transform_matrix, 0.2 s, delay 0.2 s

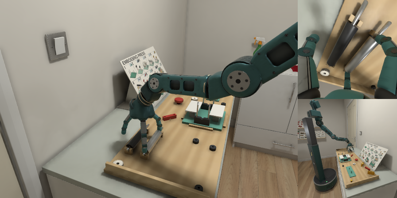R 465 -398 52, 0 0 -100, -84 55 0, 148, tips 0 -84 153, 71 41 150, -72 42 150. Base. Camera 549 287 528, -14 -90 -42, -99 16 -1
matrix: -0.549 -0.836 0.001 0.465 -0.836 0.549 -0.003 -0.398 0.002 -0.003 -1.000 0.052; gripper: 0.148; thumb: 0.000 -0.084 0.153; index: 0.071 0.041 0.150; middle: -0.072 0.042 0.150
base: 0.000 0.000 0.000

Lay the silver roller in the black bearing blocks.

matrix: -0.549 -0.836 -0.001 0.464 -0.836 0.549 -0.005 -0.399 0.005 -0.002 -1.000 0.077; gripper: 0.135; thumb: 0.000 -0.085 0.153; index: 0.059 0.034 0.153; middle: -0.063 0.036 0.153
